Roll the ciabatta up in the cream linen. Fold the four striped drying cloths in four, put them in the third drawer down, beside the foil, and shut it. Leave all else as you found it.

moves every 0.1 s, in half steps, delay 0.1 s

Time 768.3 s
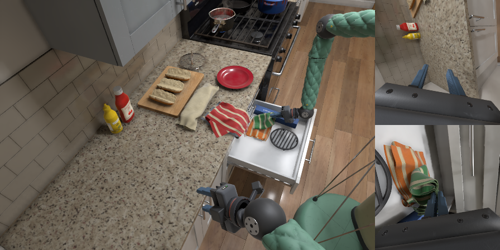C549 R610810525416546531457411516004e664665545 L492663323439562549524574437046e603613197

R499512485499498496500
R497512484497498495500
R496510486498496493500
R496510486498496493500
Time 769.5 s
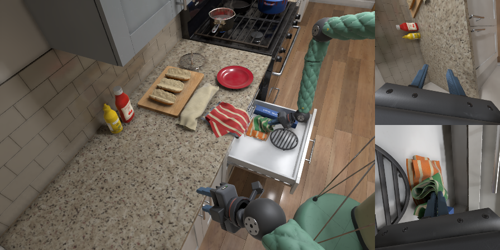C549 R606819515423560522442420517004e658667542 L492663323439562549524574437046e604613197

R493508481499496491500
R495506482499496491500
R497506484497498491500
R495504488498498493500
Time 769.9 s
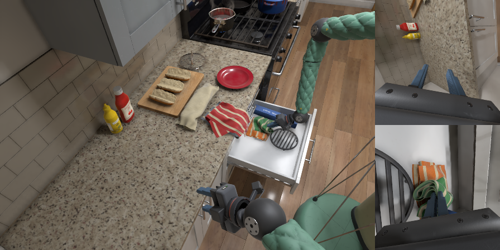C549 R604820511427565520437424517004e656666542 L492663323439562549524574437046e604613197

R497500491499498496500
R499498496
hold
hold
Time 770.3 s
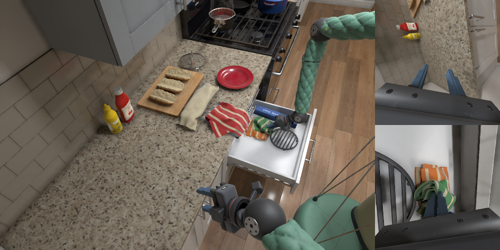C549 R604821510428567519436425517004e656666542 L492663323439562549524574437046e604613197

hold
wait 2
R501494503497504503500
R503490505492508506500
R503484509486514510500
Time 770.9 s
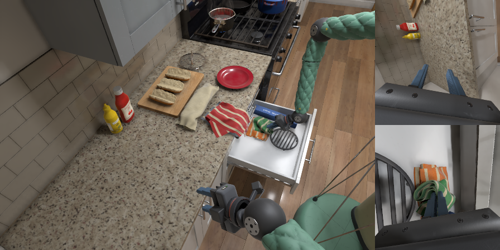C549 R604820511427566519438425521004e657666542 L492663323439562549524574437046e604613197

R503478511482518515500
R503478511480520517500e511500504
R504478514477522518500e510500503
R503478516477524518500
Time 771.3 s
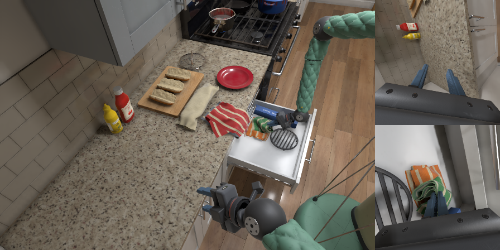C549 R604816514422559521452422541004e660665544 L492663323439562549524574437046e604613197

R503478518477524518500
R503478518476522517500
R503480518476520517500
R505480518476520517500
